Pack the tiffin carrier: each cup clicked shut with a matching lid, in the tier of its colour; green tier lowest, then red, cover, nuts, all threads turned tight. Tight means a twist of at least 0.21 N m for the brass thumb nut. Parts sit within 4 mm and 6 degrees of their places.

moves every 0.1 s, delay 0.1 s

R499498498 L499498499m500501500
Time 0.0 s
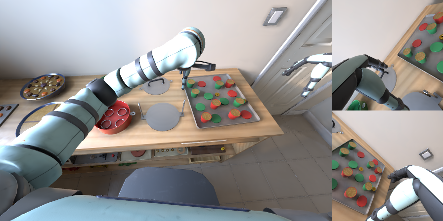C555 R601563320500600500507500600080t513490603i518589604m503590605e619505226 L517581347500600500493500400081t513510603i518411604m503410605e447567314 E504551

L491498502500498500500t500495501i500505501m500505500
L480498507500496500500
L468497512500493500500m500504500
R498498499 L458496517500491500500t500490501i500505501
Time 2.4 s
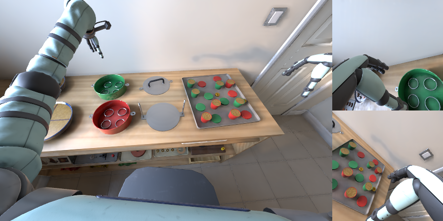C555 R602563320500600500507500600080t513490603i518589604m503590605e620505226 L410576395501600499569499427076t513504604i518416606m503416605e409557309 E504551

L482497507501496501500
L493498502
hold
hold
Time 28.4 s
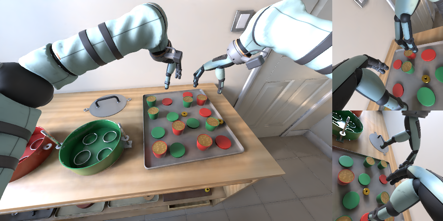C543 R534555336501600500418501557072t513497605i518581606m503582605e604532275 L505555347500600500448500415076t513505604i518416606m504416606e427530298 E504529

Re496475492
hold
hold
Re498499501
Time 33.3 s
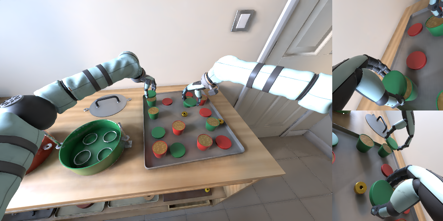C543 R527586356500600499422500563053t513507604i518572605m503572605e591537285 L478585372500600500459500409053t513494605i518429605m503429605e417548298 E504529

R498488519501519500500
R499490518501519500500e480489506
R499496514501518500500
R499502510500518500500
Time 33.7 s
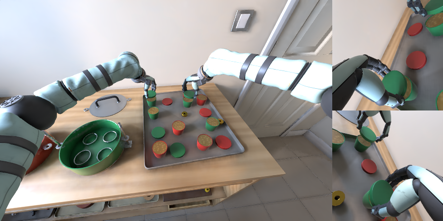C543 R527581366500600500443500582053t513507604i518572605m503572605e584532287 L478585372500600500459500409053t513494605i518429605m503429605e416548298 E504529

R499506505500515500500
R500508501501511500500 Lt499483498i500510499m501506499
hold
hold
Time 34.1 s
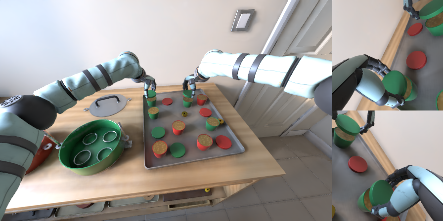C543 R526584369500600500463500593053t513507604i518572605m503572605e580530288 L478585372500600500459500409053t513494605i518429605m503429605e416548298 E504529

R501499498500500499500
hold
R500499499i499490500m501494500 Lt502483499
hold
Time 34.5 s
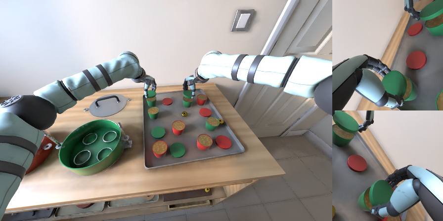C543 R527584369500600500464500593053t513507604i518572605m503572605e580529288 L478585372500600500459500409053t512495604i518429605m504428605e416548298 E504529

hold
hold
L501498498
R501499497 L502498498
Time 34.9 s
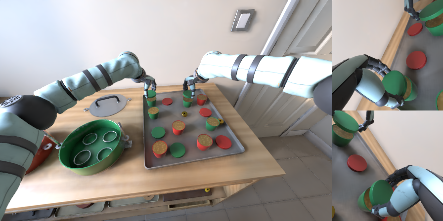C543 R526584369500600500464500593053t513507604i518572606m504573605e579529288 L478585372500600500459500409053t512495604i518429605m504429605e416548298 E504529

hold
hold
hold
R500504499501501498500 L499504499500500498500
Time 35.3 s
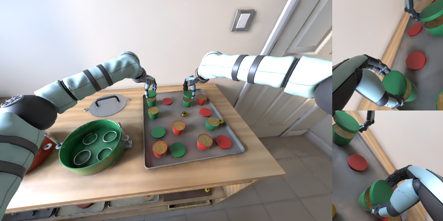C543 R527584369500600500464500593053t513507604i518572606m504573605e580529288 L479584372500600500459500409053t512495604i518429605m504429605e417548298 E504529

R500511499502501496500 L499510499501500496500
R499512498501500497500 L499512499
R499511498 L500512498500500498500t502483499
R500510498 L501510498
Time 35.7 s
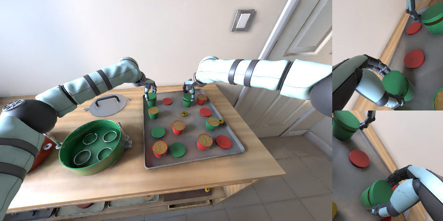C543 R527589369504600501465500594053t513507604i518572606m504573605e579530289 L479589372504600501459502409053t512495604i518429605m504429605e415551297 E504529

R501508498 L501508498500500500500
hold
Rt502517498i499489499
L500500499
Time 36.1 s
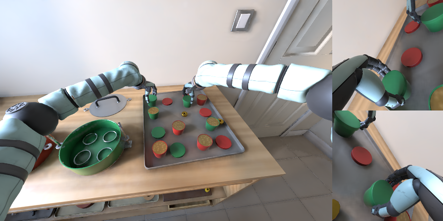C543 R527592369504600501465500594053t513507604i518572606m504573605e579532289 L479592372505600501459503409053t513495605i518429605m504429605e415553297 E504529

hold
R500499499t501513499i499492500m500495499 Lt501487499i499508499m500505499
Rt500504500i500497500m500498500 Lt500495500i500502500m500502500
Rt500499500i500501500m500501500 Lt500501500i500499500m500499500
Rt500499500i500501500m500502500 Lt500501500i500499500m500498500
Rt500499500i500502500m500502500 Lt500501500i500498500m500498500
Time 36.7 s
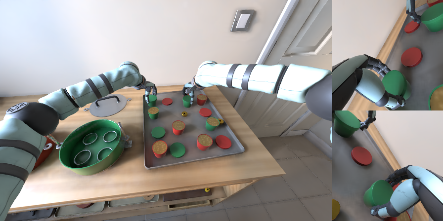C543 R527592369504600501465500594056t513505604i518574605m503574605e579532289 L479592372505600501459502409056t513496604i518428605m504428605e415553297 E504529

Rt500498500i500502500m500503500 Lt500502500i500498500m500497500
Rt500494500i500505500m500505500 Lt500505500i500493500m500494500
Ri500505500 Lm500494500
Ri500503500 Lt500502500
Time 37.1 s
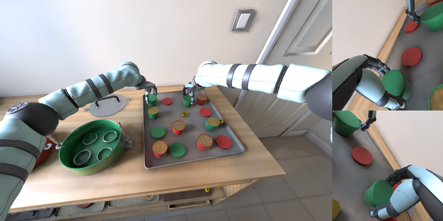C543 R527592369504600501465500594064t513501604i518578605m503578605e579532289 L479592372504600501459502409064t513500604i518423605m504423605e415553297 E504529

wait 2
R500498499 L500497499
R500496499 L500495498
R500491498500500502500 L500491497500500502500
R501486498499500504500 L500487496499500504500
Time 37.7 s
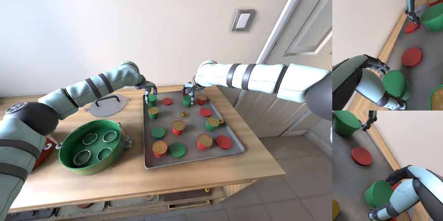C543 R527592369504600501465500594068t513499604i518579605m503579605e579532289 L479592372504600501459502409068t513501604i518421605m504420605e415553297 E504529

R503488493498500503500 L498488492498500504500
R504492487497500500500e504494497 L496492487498500503500
R506495480496500499500e507490495 L493495481497500502500
R507496477495500499500 L490497477496500502500
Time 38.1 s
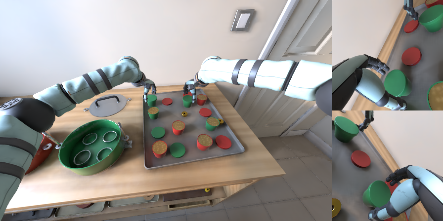C543 R527588366501600498465502594068t513499604i518579605m503579605e581530288 L477588369499600498459498409068t513501604i518421605m504420605e414550297 E504529

R506500482496500499500 L493500483496500501500
R503504491 L498504492e499499499
R501509497 L500508497
R501510499 L500509499
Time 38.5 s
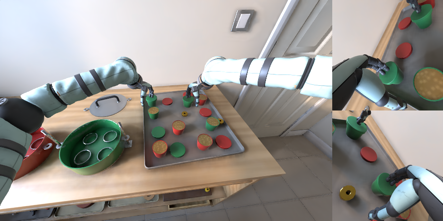C543 R530589360502600494465507593068t513499604i518579605m503579605e585527286 L475589362498600494460493409068t513501604i518420605m504420605e410548295 E504529

R500510499 L500511499
R500512499 L500513500
Lm500501502
R501510501 L500510501i500501501
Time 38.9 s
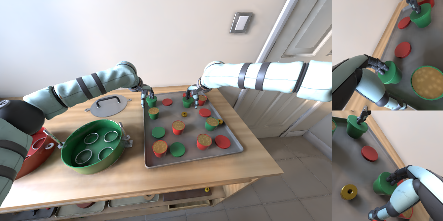C543 R530591361502600496465504593069t513499604i517580605m503580604e585529288 L475591364499600496460496409069t513501604i518420605m503419604e409550297 E504529

R501503501m501499502 L500503501m501501502
R500496501m501499502 L500496501m501501502
R500492502 L500493502i500501500
R499490503499500499500 L502491503499500501500m500500502
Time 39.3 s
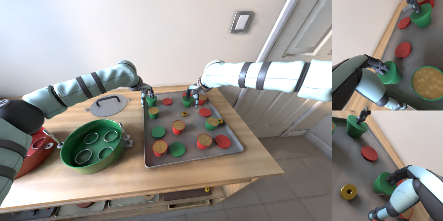C543 R530590361502600495465505593068t513499604i518580605m504579605e585528287 L475590363498600495460495409068t513501604i518420606m504421605e410549296 E504529

R495492509502500500500 L506492509502500500500
R492496516505500502500 L508496516504500498500m500500499
R493500518504500502500m500500499 L508501517504500498500i500499500
R495505514503500501500 L506505514503500499500
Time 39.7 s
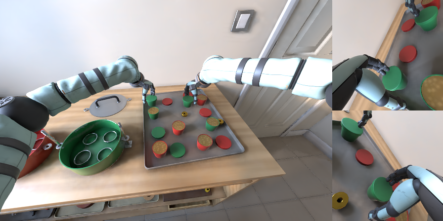C543 R528587365501600497465503593068t513499604i518579605m504579606e582529287 L477588367499600497459497409067t513501604i518421606m504421606e413549297 E504529

R497511507 L503511507
R500514500 L501514500
R500510498 L500509498
hold
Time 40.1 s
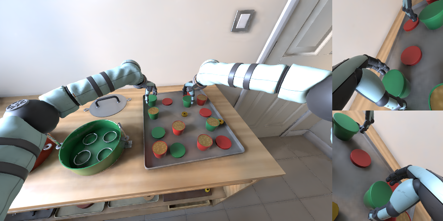C543 R527592369500600500465500594068t513499604i518579605m504579605e579533289 L478592371500600499459499409068t513501604i518420606m504421605e416552297 E504529

hold
hold
Rt500506500i500495500m500495500 L500500500t500494500i500504500m500505500
R501500499 L500500501
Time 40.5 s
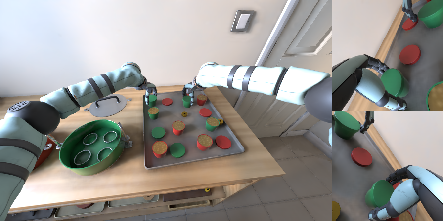C543 R527593369500600500465500594067t513499604i518579605m504579605e579534289 L479593371500600500459500409068t513501604i518420606m504421605e416553298 E504529

Rt500506500i500495500m500495500 Lt499495500i500504500m500505500
Rt499506500i500495500m500495500 Lt499495500i500504500m500505500
Rt499506500i500495500m500495500 Lt500495500i500504500m500505500
Rt500501500i500499500m499500500 Lt500499500i500504500m499500500
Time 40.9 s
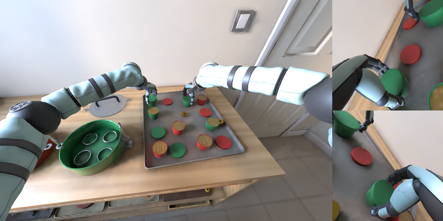C543 R527594369500600500465500594055t513505604i518573605m504573605e579534289 L478594372500600500459500409056t513495604i518426606m504427605e416553298 E504529

R500498498t501507500i500497500m500499500 Lt500497500i500501500m500501500
Rt501514500i500493500m500496500 Lt500490500i500504500m500503500
Rt501518499i500490500m500494500 Lt501484499i500508500m500506499
R500497498i500489499m500494499 L500497498t501482499i499510500m500506499
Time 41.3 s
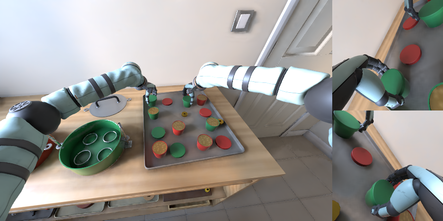C543 R527594369500600500465500594053t513507605i518573605m504573605e579534289 L478594372500600500459500409054t513493604i518427605m503427605e416553298 E504529

R498487495t501517498i499488499m500493499 L498486496500498500500t501483498i499511499m500508499
R495477491 L495474491500495500500
R487470482 L487467481501492500500
R479469472e497474493 L479465471500491500500t500483498
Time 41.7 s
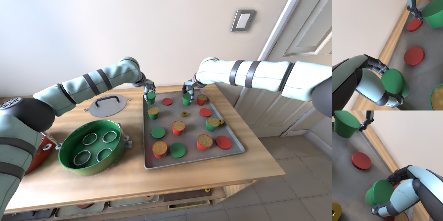C543 R525588366500600500465500594052t513507605i517572605m503573605e580531288 L477587369500600500464500407053t513493604i518427605m503428605e415550297 E504529

R474470467500501500500 L474465467500491500500
R474471466 L473466466500491500500
R475472467 L474467466499491500500
R475472467 L475467466499490500500
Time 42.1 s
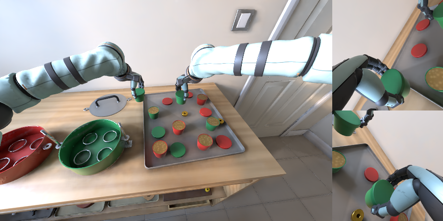C543 R514575353500600501465500594052t513507605i517572605m503573605e579518284 L466572356500600501477501403053t513493604i518428605m503428605e402540290 E504529

R474472466 L476466467499490500500
R474472466 L476468468499491500500
R475472466500501500500 L480474473499493500500
R475472467 L486480480499495500500
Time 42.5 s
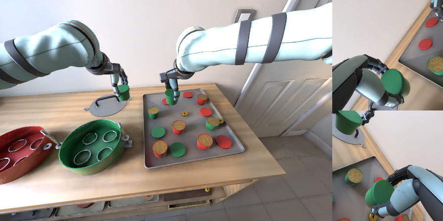C543 R503563339500600501466500594052t513507605i517572605m503573605e575508280 L455559342501600501491501400053t513493604i518428605m503428605e391531280 E504529

R475473467e483478488 L493488489499497500500
R477474469e483479487
R482478475
R487484481 L501498499500500501500
